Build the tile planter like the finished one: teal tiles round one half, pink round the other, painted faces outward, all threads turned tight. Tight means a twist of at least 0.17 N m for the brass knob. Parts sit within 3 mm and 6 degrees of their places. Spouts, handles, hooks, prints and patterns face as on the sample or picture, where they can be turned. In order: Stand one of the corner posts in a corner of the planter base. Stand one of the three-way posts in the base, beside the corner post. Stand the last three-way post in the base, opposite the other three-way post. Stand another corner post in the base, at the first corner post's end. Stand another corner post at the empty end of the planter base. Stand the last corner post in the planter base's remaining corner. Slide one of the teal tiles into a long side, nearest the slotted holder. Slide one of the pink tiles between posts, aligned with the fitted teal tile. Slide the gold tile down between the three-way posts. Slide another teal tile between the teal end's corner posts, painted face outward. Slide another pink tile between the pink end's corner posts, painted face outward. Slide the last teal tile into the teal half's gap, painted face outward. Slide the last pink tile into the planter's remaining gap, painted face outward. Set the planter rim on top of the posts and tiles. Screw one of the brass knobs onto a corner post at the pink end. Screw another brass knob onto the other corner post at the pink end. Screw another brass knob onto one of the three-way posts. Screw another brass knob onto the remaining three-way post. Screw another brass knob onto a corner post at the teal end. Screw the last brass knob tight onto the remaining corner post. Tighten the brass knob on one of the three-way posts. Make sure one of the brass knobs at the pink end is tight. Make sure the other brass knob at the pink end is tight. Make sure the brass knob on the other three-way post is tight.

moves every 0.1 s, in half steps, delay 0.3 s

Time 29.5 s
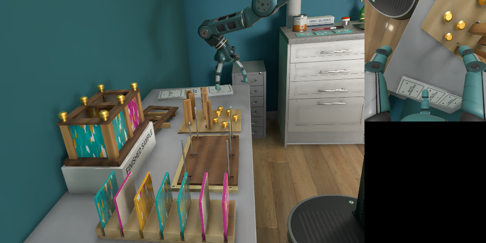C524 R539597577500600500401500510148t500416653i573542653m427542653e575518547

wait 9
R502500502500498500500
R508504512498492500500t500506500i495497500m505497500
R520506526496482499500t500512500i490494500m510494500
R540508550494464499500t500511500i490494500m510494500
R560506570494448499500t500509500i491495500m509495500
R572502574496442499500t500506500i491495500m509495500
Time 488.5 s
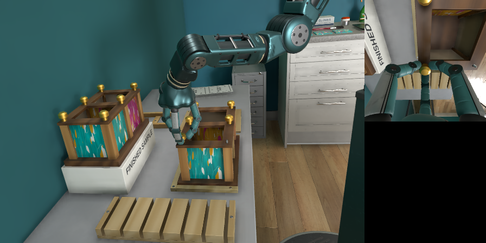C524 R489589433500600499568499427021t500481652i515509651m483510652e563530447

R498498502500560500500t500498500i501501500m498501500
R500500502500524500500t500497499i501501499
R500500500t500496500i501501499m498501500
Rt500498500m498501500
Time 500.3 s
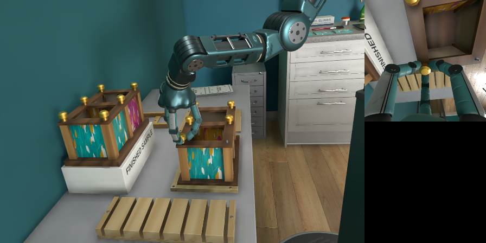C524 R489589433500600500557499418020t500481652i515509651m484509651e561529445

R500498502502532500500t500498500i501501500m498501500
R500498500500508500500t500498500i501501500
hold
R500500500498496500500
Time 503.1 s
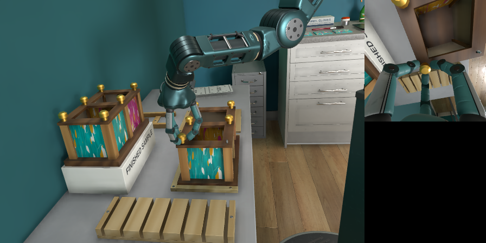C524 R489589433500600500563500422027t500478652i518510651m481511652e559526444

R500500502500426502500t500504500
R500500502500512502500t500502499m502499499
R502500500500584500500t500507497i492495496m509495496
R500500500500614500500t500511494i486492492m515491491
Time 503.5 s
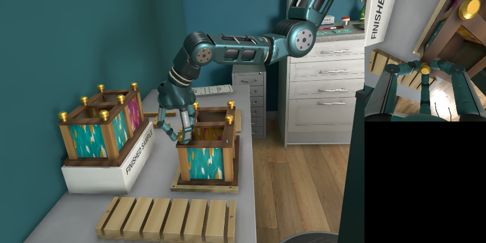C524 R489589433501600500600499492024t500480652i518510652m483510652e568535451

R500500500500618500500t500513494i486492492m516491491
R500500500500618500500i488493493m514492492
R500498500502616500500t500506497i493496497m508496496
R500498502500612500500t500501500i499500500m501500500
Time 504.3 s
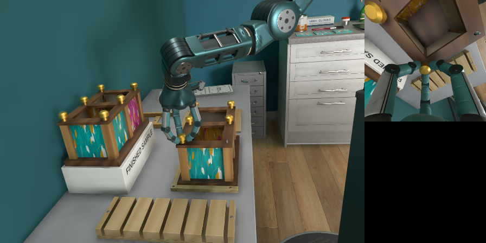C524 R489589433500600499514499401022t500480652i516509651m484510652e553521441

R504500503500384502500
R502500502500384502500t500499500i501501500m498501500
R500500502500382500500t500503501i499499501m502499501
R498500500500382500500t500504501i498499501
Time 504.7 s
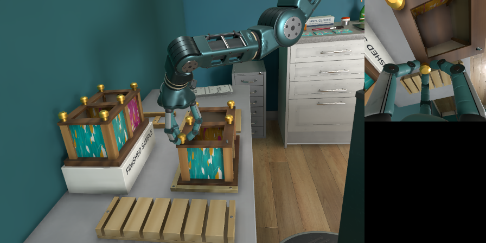C524 R489589433501600500558499418026t500478652i518510651m482511652e557525443

R500500502500404502500i497498501m503498501
R502500502500484502500t500503498i497498498m503498498
R502500500500566500500t500506497i493496496m507496496
R500500498500610500500t500507496i493496496m508495495
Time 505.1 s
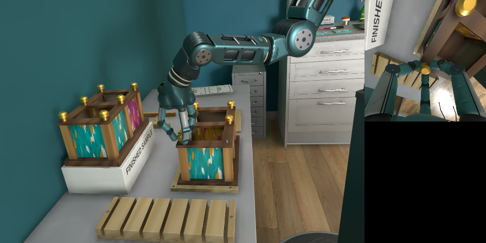C524 R488589433501600500599499487024t500480653i518510653m483510653e567534451

R500500500502618500500m508495496
R500498500502620500500t500509496i491495496m511494495
R500498500500616500500t500507497i493496497m508495496
R498498500500612500500t500502499i498499499m502499499
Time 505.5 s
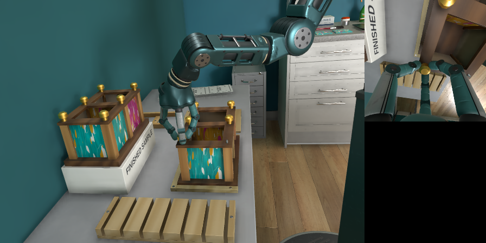C524 R489589433500600499584499446021t500481652i515509651m484509652e566533449

R498498500500604500500t500499500i501500500m499500500
R500498502500570500500t500498500i501501500m499501500
Rt500498500i502501500m498501500
Rt500497500i502501500m498501500
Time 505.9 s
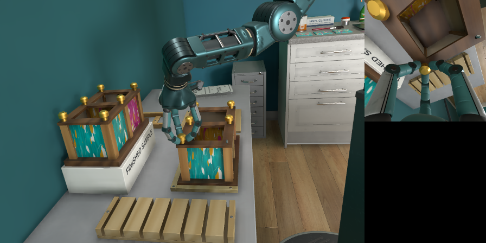C524 R489589433500600499519499402021t500480652i516509651m483510652e554522442

R500500500500500500500t500498500m498501500
hold
Rt500499500i502501500
R500500500500494500500m499501500
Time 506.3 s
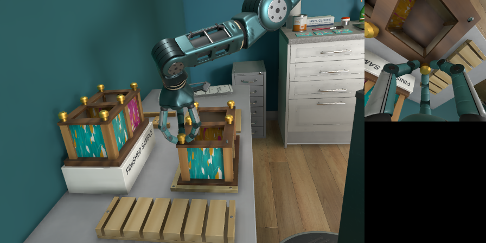C524 R489589433500600500497500400027t500477652i518510652m481511652e547514440

R500500500500460500500
R502500500500420500500i502501500
R504500501500394500500i501501501
R504500501500384500500
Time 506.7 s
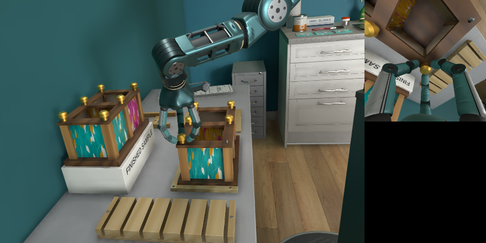C524 R488589433500600499501499400030t500476652i520511652m480512652e547514440

R502500500500382500500m499500500
R500500502500384500500t500501500i499499500m501500500
R500500502500384502500t500504500i496497500m503498500
R500502502500390502500
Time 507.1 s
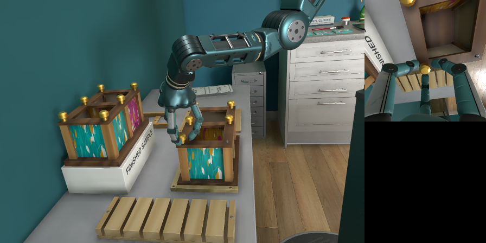C524 R489589433501600499569499428032t500476652i521512652m479512652e560528445

R500500502500458502500t500504500i496498500m503498500
R500500502500546500500t500501500i498499499m501499500
R502500500500600500500t500507497i491495495m509495496
R500500498502616500500t500512494i485491491m515491492
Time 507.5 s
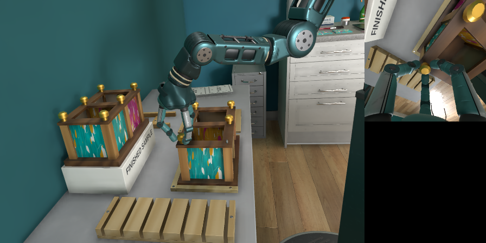C524 R488589433500600500600500496025t500479652i518510653m482511652e569535452

R498500498502618500500t500514494i484491492m517490491
R498498500500618500500t500511495i488493494m513492493
R498498500500614500500t500504499i495497498m505497498
R498498500500610500500t500499500i501500500m499500500
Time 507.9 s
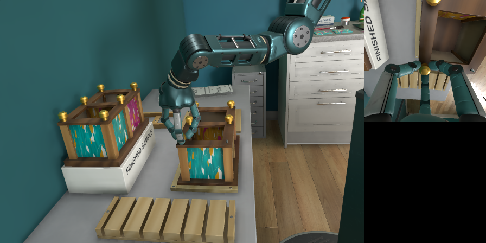C524 R489589433500600500575500434020t500481652i515508651m484509651e565532447

R498498502502554500500t500498500i501501500m499501500
R500498502500470498500t500498500i502501500m498501500
R502500500498410498500t500497500m498501500
R504500501500388500500t500498500i500500499m498501500
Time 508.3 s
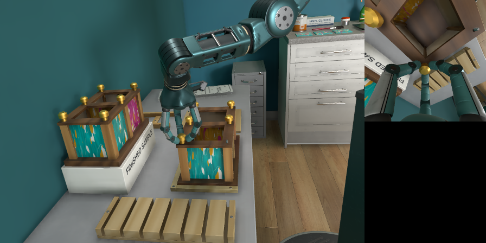C524 R489589433499600500508500400022t500480652i516509652m483510652e551519441

R502500502500384500500i500500499
R502500502500382500500i501501500
R500500502500384500500t500504501i499499502m503498501
R500502500500382502500
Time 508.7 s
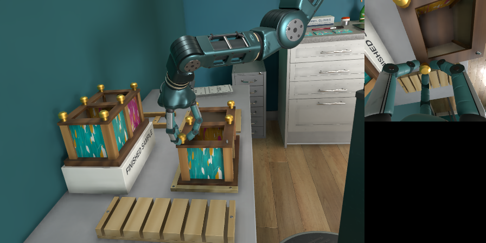C524 R489589433500600500564499424027t500477652i517510651m481511652e559527444

R498500502500434502500t500504500i498499501
R500500502500522502500t500504498i496498498m504498498
R502500500500588500500t500506497i491495495m509495495
R500500498500614500500t500505497i494497496m507496495
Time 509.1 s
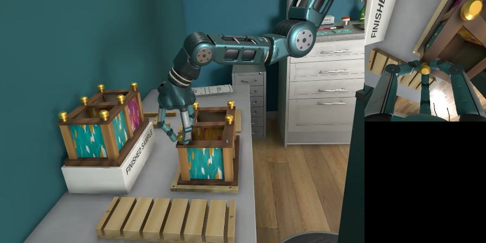C524 R489589433500600500600500494023t500480653i517510653m483510653e568535451

R500500500500618500500m507496496
R500498500500618500500t500507497i493496497m508495496
R500496500500616500500t500503499i496498499m504498499
R500498500502612498500t500500501i500500501m500500501
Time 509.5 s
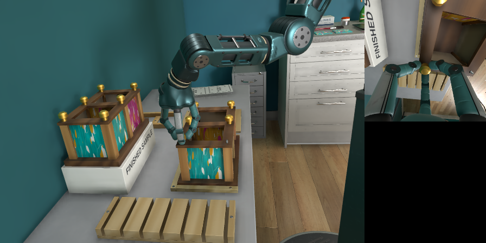C524 R489589433500600499579499439021t500481652i516509651m484509652e565532448

R500498500502576498500t500499500i501500500m499500500
R500498500500496500500t500498500i501501500m499501500
R500500500498424500500t500497499i502501499m498501499
R504500503500390500500t500497500
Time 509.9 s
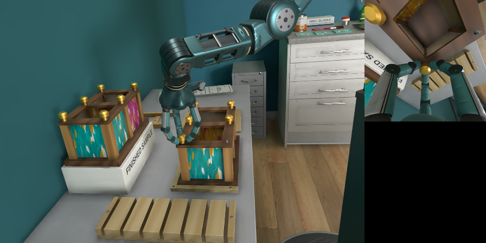C524 R489589433500600500512500401023t500480653i516509652m483510653e552520441

R504498503500382500500i502501500m498501500
R502500502500382500500
R500502502500384502500t500503500i498499501m502499501
R500502500500384502500t500504501i497498501m503498501
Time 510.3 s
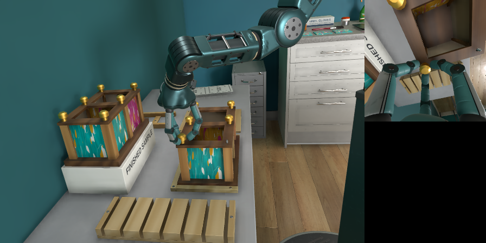C524 R489589433501600500559499420027t500477652i518511652m481511652e558526443

R500500502500410502500t500505500m504498500
R500498502500492500500t500502499i497498498m503498498
R502500500500572500500t500505497i492496496m507496496
R500500498500612500500
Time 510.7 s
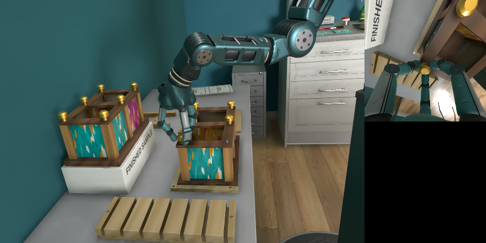C524 R489589433500600500599500488024t500479653i517510653m482510653e568535451

R498500500502618500500t500507496i493496496m509495495
R498500500502618500500t500511495i489493494m513492493
R498498500502618500500t500507497i492495496m509495496
R498498502500614500500t500501500i498499500m502499500
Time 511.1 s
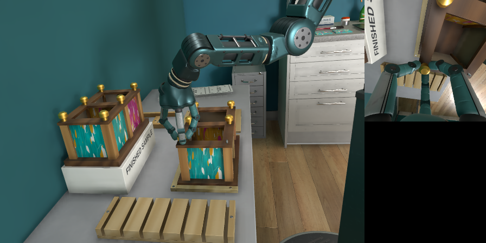C524 R489589433500600499583499445021t500480652i515509651m484509652e566533449

R498498502500602500500t500499500i501500500m499501500
R500498502500564498500t500498500i501501500m498501500
R500498502500526498500t500497500i502501500m498501500
Rt500497500m498501500
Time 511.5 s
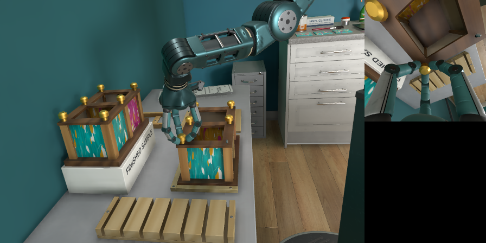C524 R489589433499600499517499401022t500480652i516509652m484509652e553521442

hold
R502500500500500500500
hold
R500500500500476500500
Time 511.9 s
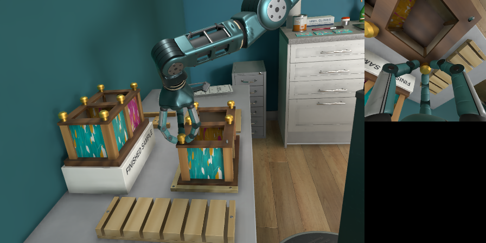C524 R488589433500600500497500400027t500477652i518510652m481511652e547514440

R500500498500434500500i502501500m499501500
R502502500500400500500
R504500501500388500500i502501500
R504498503500384500500
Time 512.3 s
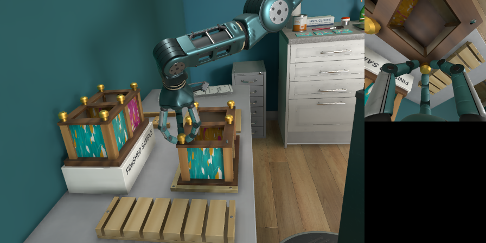C524 R488589433500600500509500400028t500476652i518511652m481511652e548515440

R502500502500382500500t500499501m499501501
R500502502500382500500t500503501i497498501m503498501
R500500500500382500500
R500498502500426502500t500505500i496498500m505497500
